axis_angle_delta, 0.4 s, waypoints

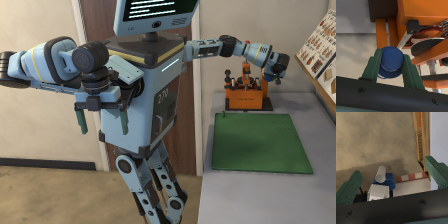R 126 -498 1234, 0 1 -100, 97 26 1, 110. L 429 712 996, -35 65 -68, -94 -24 26, 34. Base. Camera 617 -1095 1627, -40 81 -43, 91 41 -7

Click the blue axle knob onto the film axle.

right position: 0.0 0.0 0.0; rotation: -0.94 -0.35 -0.04 0.1
left position: 0.0 0.0 0.0; gripper: 4.5
